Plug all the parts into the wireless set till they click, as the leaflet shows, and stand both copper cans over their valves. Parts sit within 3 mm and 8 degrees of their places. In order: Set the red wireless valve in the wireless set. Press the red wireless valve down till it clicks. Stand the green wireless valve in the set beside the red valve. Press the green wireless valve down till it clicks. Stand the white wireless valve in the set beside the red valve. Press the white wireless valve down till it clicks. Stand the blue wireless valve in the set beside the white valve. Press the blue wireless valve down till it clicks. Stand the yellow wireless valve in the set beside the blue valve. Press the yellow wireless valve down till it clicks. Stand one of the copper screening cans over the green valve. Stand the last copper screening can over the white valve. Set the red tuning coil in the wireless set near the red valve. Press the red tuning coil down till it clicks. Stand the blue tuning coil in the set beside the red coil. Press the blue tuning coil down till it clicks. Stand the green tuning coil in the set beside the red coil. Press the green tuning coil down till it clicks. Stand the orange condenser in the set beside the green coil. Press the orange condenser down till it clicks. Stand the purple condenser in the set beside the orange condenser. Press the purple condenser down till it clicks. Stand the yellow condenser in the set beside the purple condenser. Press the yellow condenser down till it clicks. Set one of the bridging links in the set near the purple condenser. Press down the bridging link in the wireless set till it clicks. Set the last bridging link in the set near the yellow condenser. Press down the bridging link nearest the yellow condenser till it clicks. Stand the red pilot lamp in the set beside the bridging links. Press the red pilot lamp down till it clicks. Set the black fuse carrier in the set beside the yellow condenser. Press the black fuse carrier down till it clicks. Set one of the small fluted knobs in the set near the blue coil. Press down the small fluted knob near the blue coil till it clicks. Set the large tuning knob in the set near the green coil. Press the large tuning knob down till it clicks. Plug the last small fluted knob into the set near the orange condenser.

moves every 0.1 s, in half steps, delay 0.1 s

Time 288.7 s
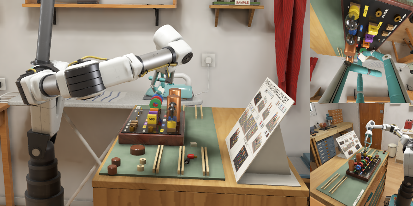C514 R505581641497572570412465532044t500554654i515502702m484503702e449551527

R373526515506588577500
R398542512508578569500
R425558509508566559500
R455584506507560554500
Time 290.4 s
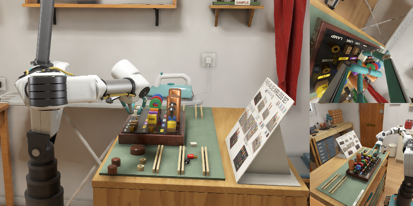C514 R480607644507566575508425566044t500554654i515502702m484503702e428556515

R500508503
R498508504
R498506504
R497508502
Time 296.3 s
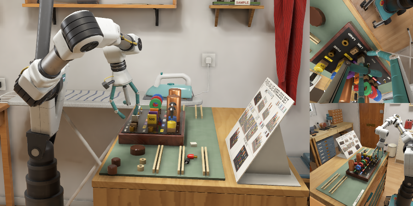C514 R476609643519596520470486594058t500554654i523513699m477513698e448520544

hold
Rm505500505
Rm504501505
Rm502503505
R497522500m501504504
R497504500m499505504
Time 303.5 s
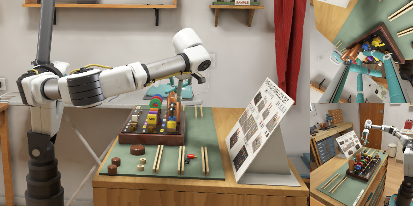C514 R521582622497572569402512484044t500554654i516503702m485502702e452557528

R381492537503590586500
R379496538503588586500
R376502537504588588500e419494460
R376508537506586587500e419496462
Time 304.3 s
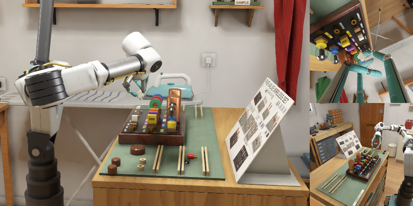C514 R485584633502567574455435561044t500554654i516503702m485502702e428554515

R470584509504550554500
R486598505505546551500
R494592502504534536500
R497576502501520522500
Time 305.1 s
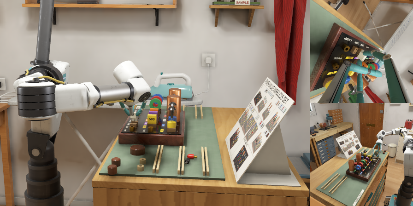C514 R480606635503566575503425566044t500554654i516503702m485502702e422562512

hold
hold
R500500503500498500500
R501502502500494500500
R501504502
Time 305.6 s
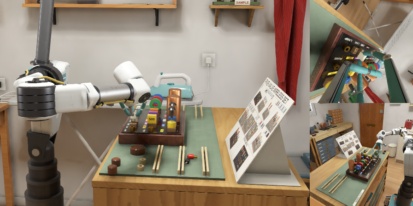C514 R480606635502566575503424565044t500554654i516503702m485502702e422562511

R501506502
R500506503500498500500
R498508504
R498508504
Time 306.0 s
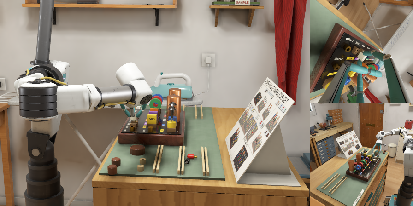C514 R480607635500565576501424565044t500554654i516503702m485502702e423563512

R497508502
R497506502e493498497
R498506501
R500506503
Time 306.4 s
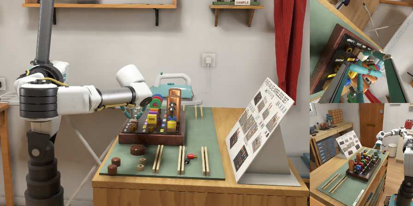C514 R480609635500565576501424565044t500554654i516503702m485502702e423563512

R500506503
R498506504
R497506502
R498508501
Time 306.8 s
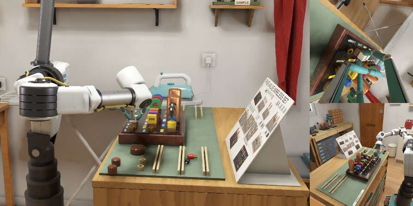C514 R480610635500565576501424565044t500554654i516503702m485502702e423563512

R498508501
R500508503
R500508503
R498508504
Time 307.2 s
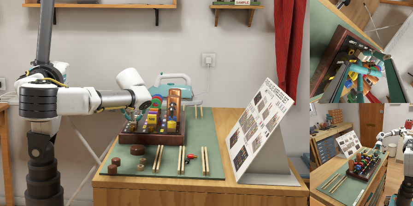C514 R480611635500565576501424565044t500554654i516504702m485502702e423563512

R498498504
R498496504
hold
hold
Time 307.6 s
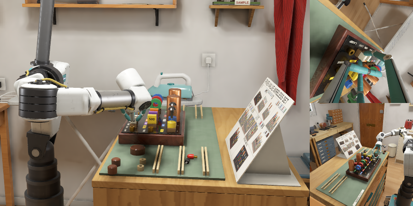C514 R480611634500565576501424565044t500554654i517505702m486503702e423563512

hold
hold
Ri509505500m487508500
Ri514508500m483510499
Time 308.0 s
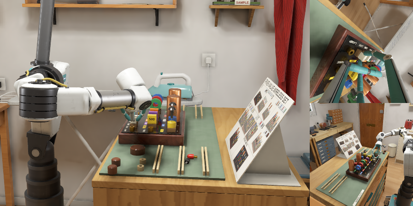C514 R480611635500565576501424565044t500554654i517505702m485503702e423563512

Ri519511500
Ri509506499m491506499
Ri497501498m503502499
Ri491498498m507500499
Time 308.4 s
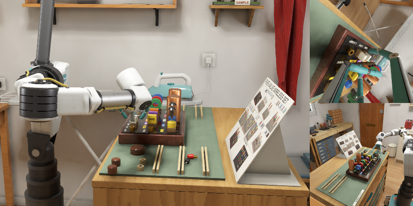C514 R480611635500565576501424565069t500554654i533515702m469513701e423563512

hold
Ri496499499
Ri498500499m502500500
hold
hold
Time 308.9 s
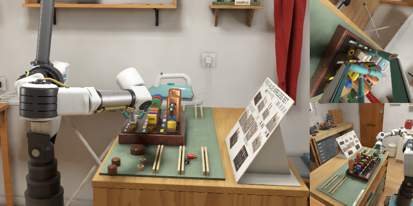C514 R480611635500565576501424565058t500554654i523513699m477513700e423563512

R497488500495498496500
R498476497491496491500
R499466496480490482500
R498462494468482476500
R493460497454472467500
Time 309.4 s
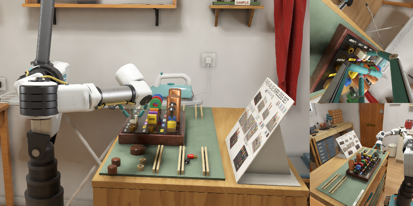C514 R480609634501569573497427569058t500554654i523513699m477513700e424561512

R488460501443466462500
R480464507438460461500
R475470510437458464500e558392564
R477484512442460470500e554398567
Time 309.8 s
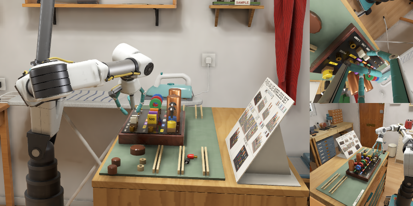C514 R479604632505585552472452583058t500554654i523513699m477513700e432548518

R481496511448466476500
R487510509462474485500
R494518505476484490500
R497520502
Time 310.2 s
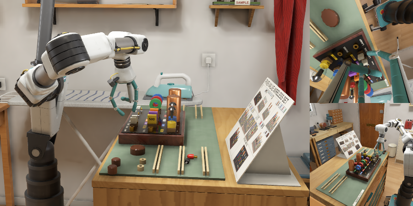C514 R476603632511596526450483585058t500554654i523513699m477513700e441533529

R498518501493496497500
R497514502497498500500
R498512504
R497514502
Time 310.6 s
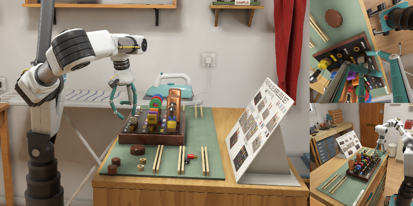C514 R476607632512597521446488584058t500554654i523513699m477513700e443531532

R498516501
R498516501
R498516501
R498520501m500500501
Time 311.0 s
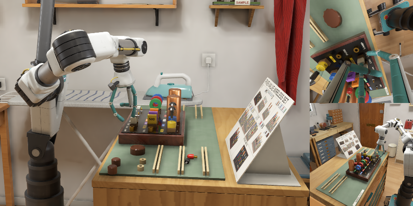C514 R476608632512597522446488583058t500554654i523513699m477513699e443532532

R498524501m500500502
R498526501m501500503
R498528501m501499505
Rm503498505
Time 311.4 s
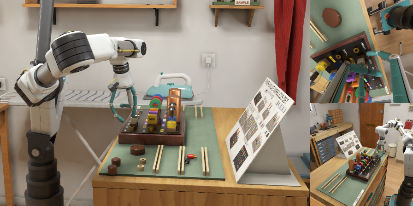C514 R476609632513596523446487583058t500554654i523513699m477514697e443533531

Rm505496505
R498528501m506496505
Rm506495505
Rm505496505
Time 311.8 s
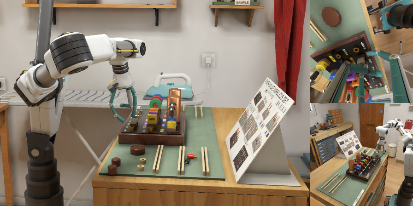C514 R476609632514596524446487583057t500554654i523513699m478513698e443534530

Rm503497505
R497520500m501498504
R498502501m499499504
R498480501491498504500m498499503
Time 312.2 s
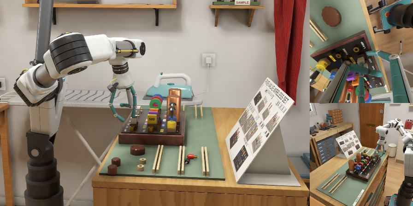C514 R476609632514596525446486583057t500554654i523513699m478513700e442534530

R500456500490496500500m497500501e493472510
R513446491491490494500m496500498
R528448475489486488500m499501497
R554470449486476483500m501501498
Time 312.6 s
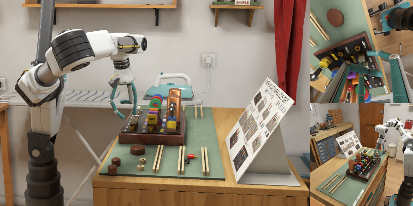C514 R477604631513597521444490582058t500554654i523513699m476512701e442531531

R581492424480466475500
R599506409472458468500
R611516398466450463500e473532465
R615522393462446461500e472534468
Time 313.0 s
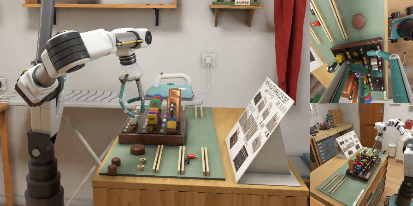C514 R489601620522596515431504572058t500554654i523513699m476514700e439533528

R618526393456444460500e476530473
R618530393453444462500
R616532394451448466500
R607536403456456473500
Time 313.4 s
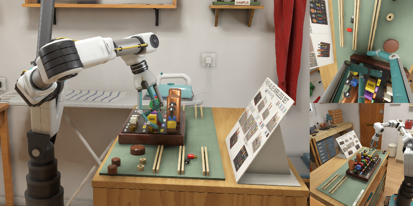C514 R509605602539592503417534544058t500554654i523513699m476514700e436538524

R594536418465466479500
R571540441474476484500
R549544465483486490500e504518495
R527540483
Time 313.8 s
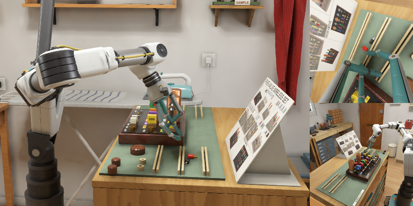C514 R526611586551586494416551517058t500554654i523513699m476514700e435543521

R512524496
hold
hold
hold
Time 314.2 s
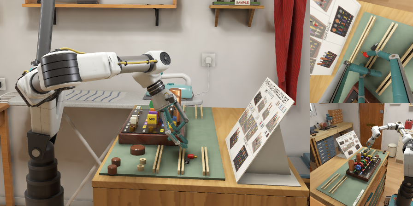C514 R530616584553585492416553512058t500554654i523513699m476514700e436544522

Ri494497500m506496500
R498498501
hold
Rm502499500
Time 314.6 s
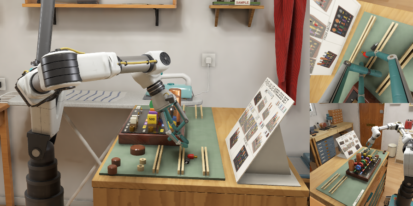C514 R530616584553585492416553512050t500554654i518510699m482510700e436544522

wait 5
R501504502499498498500
R506512501
R509524499
R512534499500496497500
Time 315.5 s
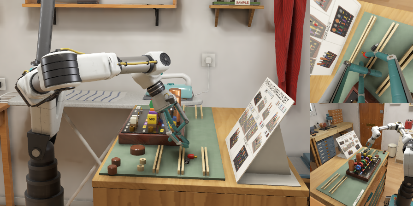C514 R530617584553584492417554512049t500554654i517510699m483510700e436544521

R512540499
R512542499
R510536500
R507528503
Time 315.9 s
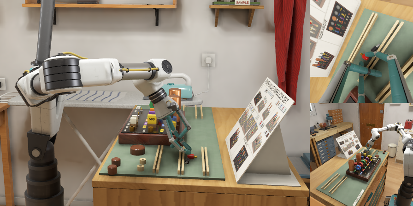C514 R533623583554584493417555510049t500554654i517510699m483510700e437547521

hold
R500506503
hold
hold
